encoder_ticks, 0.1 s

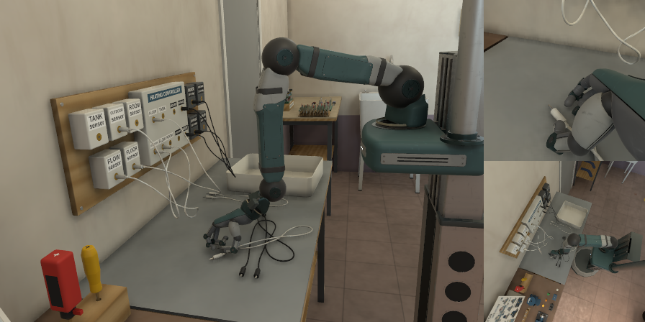R joints -23 67 113 -48 47, 531 236 14, 12 53 -84, 97 -23 0, 16, tips 17 25 107, 17 69 108, 6 43 74. Torso joints 757. Base. Camera 173 1135 566, 28 -92 -28, -96 -28 -5
1789,2814,3338,1496,2583,16,17,25,107,17,69,108,6,43,74,757,0,0,2048

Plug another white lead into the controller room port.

1787,2843,3311,1493,2585,16,17,25,107,17,69,108,6,43,74,757,0,0,2048
